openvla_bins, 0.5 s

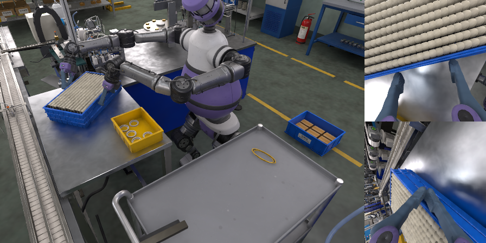R -617 -180 1294, -11 99 -10, 18 12 98, 0. L -383 -127 1245, -39 63 67, 28 -62 74, 100. Camera 1699, 0 -77 -64

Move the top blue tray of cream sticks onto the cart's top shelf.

136 130 126 128 128 128 0 119 127 130 128 128 128 255
